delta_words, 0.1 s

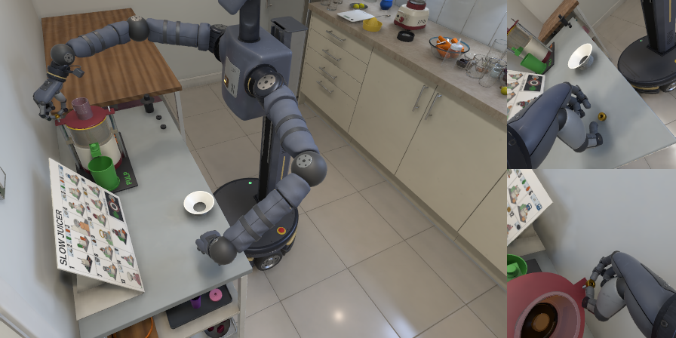R -684 714 977, -2 100 -4, -55 -4 -83, 4, tips 19 33 106, 19 59 109, 7 45 63, -10 43 56, -22 42 51. L -88 942 573, -2 100 3, 45 4 -89, 16, tips 17 -25 106, 17 -69 108, 6 -43 74, -10 -40 66, -22 -39 60. Base. Camera 1718, 3 69 72, 100 -4 0

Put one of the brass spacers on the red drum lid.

R left 1 down 1 close 4t500518489i503481487m500500500r500500500l500500500 L right 0 close 1t500500500i500500499m500500500r500500500l500501500 B500500500
